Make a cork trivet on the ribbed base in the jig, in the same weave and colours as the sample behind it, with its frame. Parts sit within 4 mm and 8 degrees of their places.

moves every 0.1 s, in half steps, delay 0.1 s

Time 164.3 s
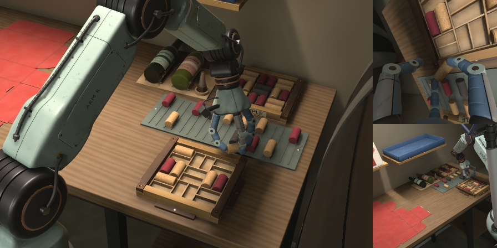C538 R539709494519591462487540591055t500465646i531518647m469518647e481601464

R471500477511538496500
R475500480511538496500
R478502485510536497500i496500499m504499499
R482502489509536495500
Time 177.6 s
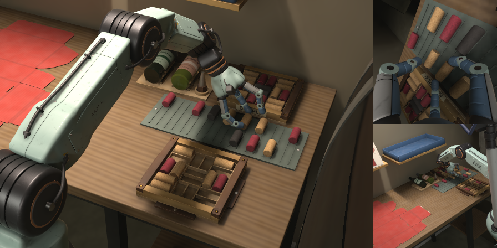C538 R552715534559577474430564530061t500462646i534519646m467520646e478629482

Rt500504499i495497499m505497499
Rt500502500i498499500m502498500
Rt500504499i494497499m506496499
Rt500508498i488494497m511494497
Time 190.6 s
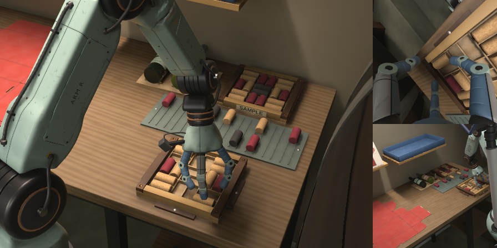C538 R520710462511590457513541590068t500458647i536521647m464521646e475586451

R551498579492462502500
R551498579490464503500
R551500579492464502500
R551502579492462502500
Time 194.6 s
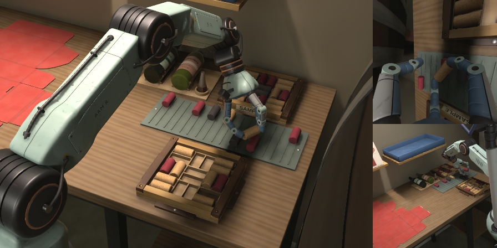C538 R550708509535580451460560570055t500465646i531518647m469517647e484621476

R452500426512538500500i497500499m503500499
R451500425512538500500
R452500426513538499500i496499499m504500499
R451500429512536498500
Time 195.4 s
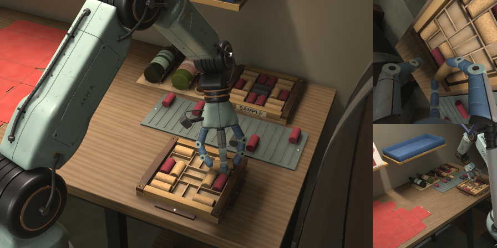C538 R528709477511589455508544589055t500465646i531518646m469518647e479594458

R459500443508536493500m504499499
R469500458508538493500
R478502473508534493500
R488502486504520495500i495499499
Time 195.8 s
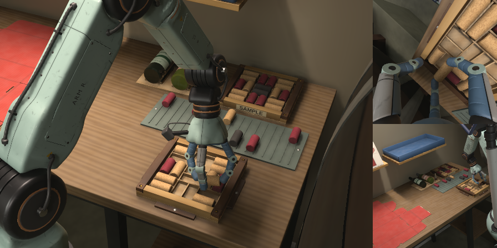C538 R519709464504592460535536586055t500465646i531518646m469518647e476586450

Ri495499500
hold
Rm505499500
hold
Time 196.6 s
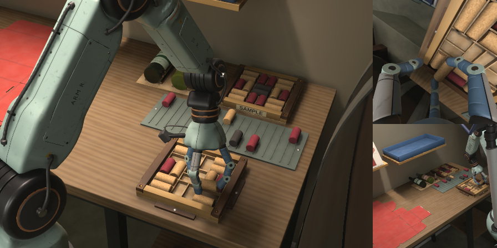C538 R518710462503592461544534583055t500465646i531518647m469517647e476585450

R501526502t500494500i500502498m499503499
R500516500t500493500i502503498m497504499
R500506500i503503499m497504499
Ri503503500m497503500
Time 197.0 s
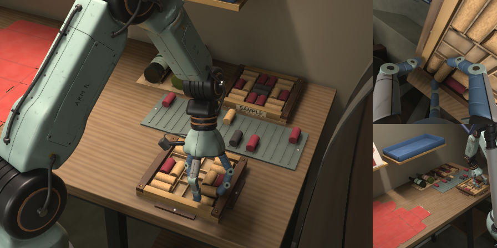C538 R518715462504592461544534583060t500461646i531519646m468519646e478588452

Ri504501501m497501501
hold
hold
R502492499498486501500m498499500
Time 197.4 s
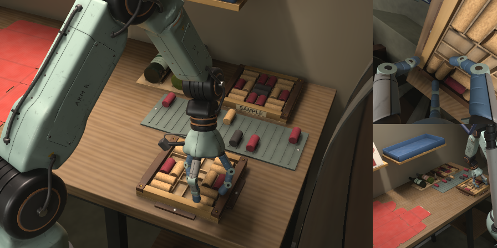C538 R518716462504592461544534583067t500458646i536521646m465522646e478588452

R503484501496474505500
R505478509494468506500
R511480519492464507500
R515486540492462507500
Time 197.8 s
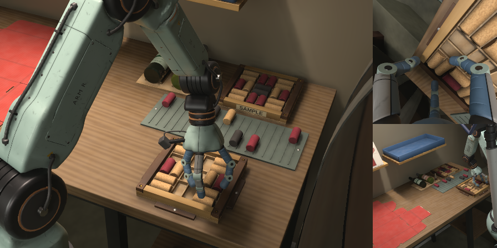C538 R519712463509591459526538589067t500458646i536521647m464521646e476587452

R519492558492462507500
R522494572491464505500
R525498580491464505500
R524500583491464505500
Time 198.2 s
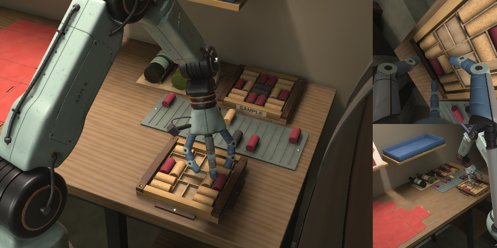C538 R524710477517589457498544590068t500458646i536521647m464521646e475591457

R524500583492464502500
R524500583491462500500
R524500583491462500500
R524500583491464500500
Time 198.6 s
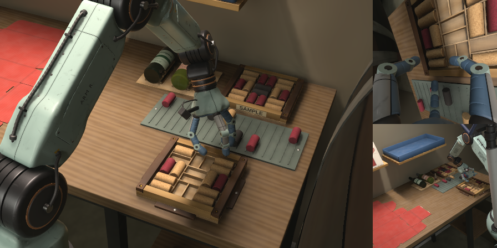C538 R529710496527586457472550582068t500458646i536521647m464521646e475600467

R525500585491464500500
R523500586493462499500
R524500583492462498500
R522500584492462498500
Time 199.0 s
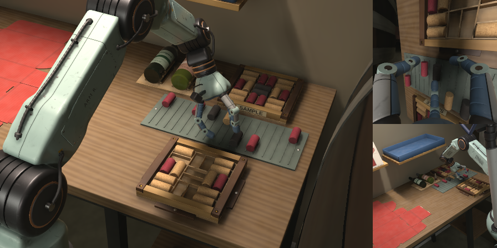C538 R534709515539583460451555567068t500458646i536521647m464521646e474610475

R522502584492462498500
R520504576491464496500
R518506568493462495500
R514506554493462495500
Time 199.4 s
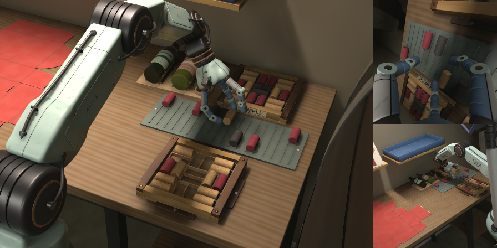C538 R539710533551579466435561546068t500458646i536521647m464521646e473623482

R509504536493464495500
R505502518497478495500
R501500506501492497500
hold
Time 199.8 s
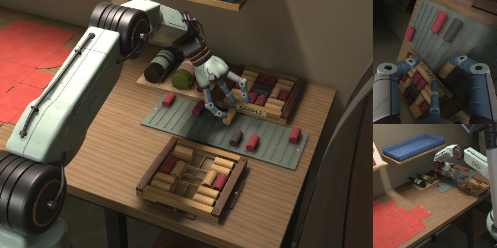C538 R541711540559577475430564530068t500458646i536521647m464521646e472626484

R500500500
R500502500
R501514497500502500500
R502526495500504500500t500504500i496498500m504498500
R503526496
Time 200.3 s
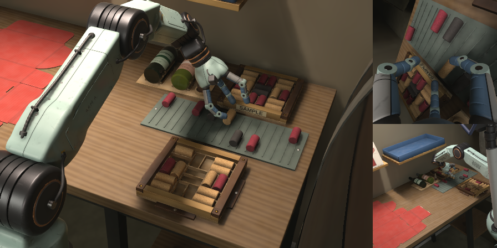C538 R541712540559577475430564530068t500458646i536521647m464521646e472626484

R502518499t500504500i496498500m504498500
Rt500501500i499500500m501500500
R499504498t500504500i495497499m505497499
Rt500503500i498499500m502499500
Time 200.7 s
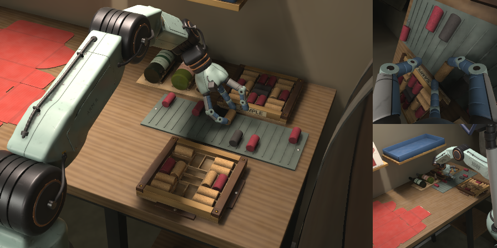C538 R541716539559577474430564531060t500462646i532519647m467519647e472629485

R500500500t500504500i494496499m506496499
Rt500508498i488493497m512494497
Rt500511496i484491494m517491494
Rt500498500i500502500m501502500
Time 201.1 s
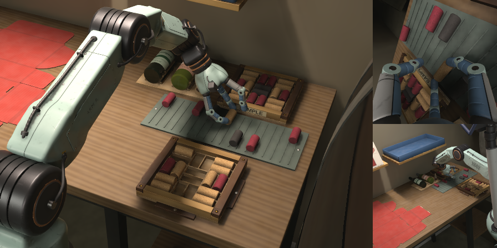C538 R541716539559577474430564531052t500467646i530516646m469516646e472629485

R500492500500508500500t500494502
R500480500500518500500i501506501m500506501
R497474495500526500500t500497501i499504501m501504501
R489470485500532500500
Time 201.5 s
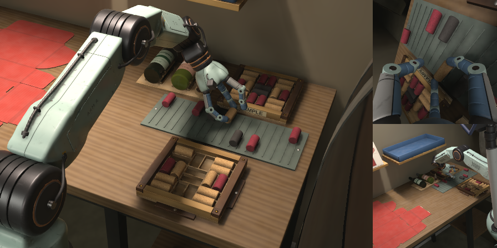C538 R541714539557577470432564536055t500466646i532517647m469518646e473631485

R477474472500534500500i498501500
R466484457500534500500m502499500
R457490444499536503500i497499499
R452494435501536506500m502498499
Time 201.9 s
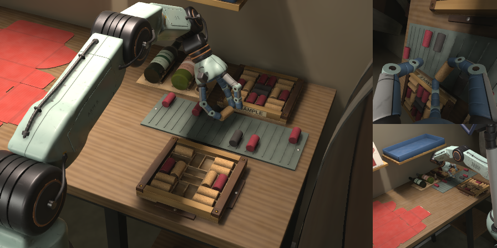C538 R536709533548577458443564551057t500465646i532520647m469520647e473630485

R452498435503536510500i497498499
R454500439504536511500m503498499
R458500441504536511500
R460500445507536512500i497498500
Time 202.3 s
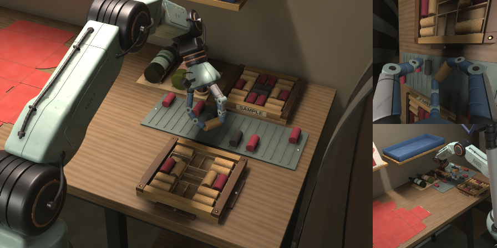C538 R525708518531580449456560567056t500465646i531519647m469518647e472619481

R462500448509536511500m503499499
R465500451508536509500
R467500454508536509500
R469500458508536509500m503499499
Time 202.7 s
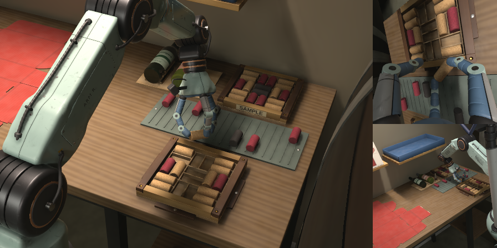C538 R516708506511585448471553580055t500465646i531517647m469518647e474610475

R471500461509536508500i496499499
R475502464509536508500m504499499
R477502467508536507500
R479500471510536506500m504500500
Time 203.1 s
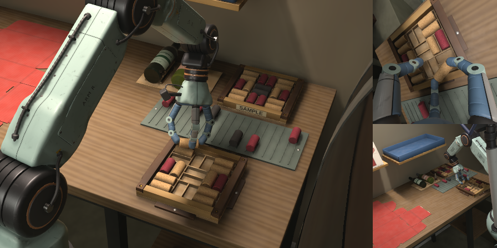C538 R510709497491588453492546588055t500465646i531517647m469517646e476603469

R482500476512534505500i496500499
R485500481512536505500
R489500485511536503500
R492502491511536503500i496500499
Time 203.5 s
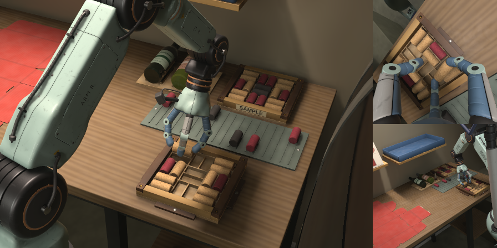C538 R505709492477591465515539591055t500465646i531517647m469518647e478597462

R495500496508526502500m505499499
R498500497505512502500
hold
R500500500500500500500
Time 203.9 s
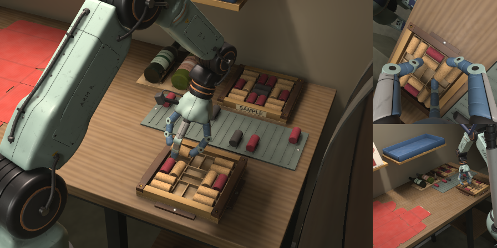C538 R504709491470592476532533589055t500465646i531517647m469518647e479594458

hold
R501506502i495500499
R501518502497500499500
R501528502m505499499
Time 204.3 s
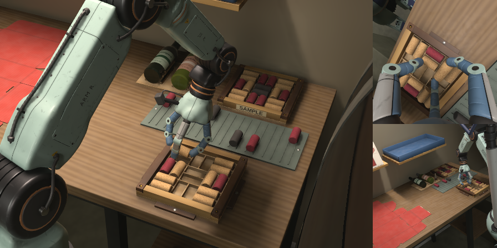C538 R504710491470592476532533589055t500465646i531518647m469517647e479594458

R501530502
R500522500t500493500i502503499m499503499
Ri503504499m498504499
R500504500i504504499m497504499
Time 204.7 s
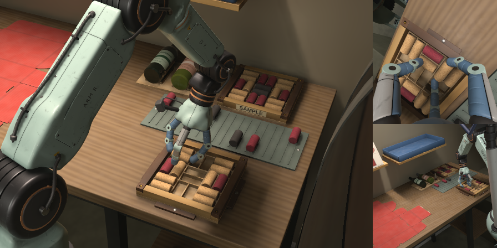C538 R504715491470592475532534588056t500464646i531518647m469518647e481598461

Ri503503500m496503500
R500500500i503501500m496501500
Ri502500501m497500501
Ri502499501
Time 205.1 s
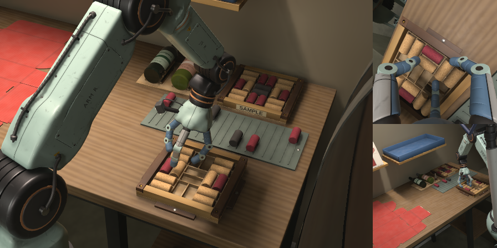C538 R504716491470592475532534588067t500458646i535522646m465522646e481598461

hold
R500496500498494501500
R501486502496482500500
R501480506492472498500
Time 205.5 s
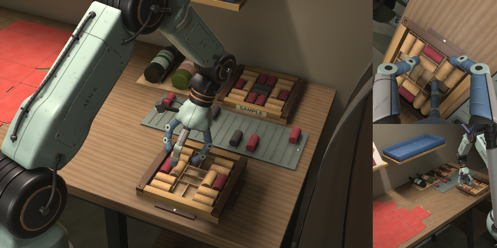C538 R504715491471592473529535589068t500458646i536521647m463521647e481598461

R501478513489468497500
R499482526487464498500
R498488540488464495500
R495494553488464495500
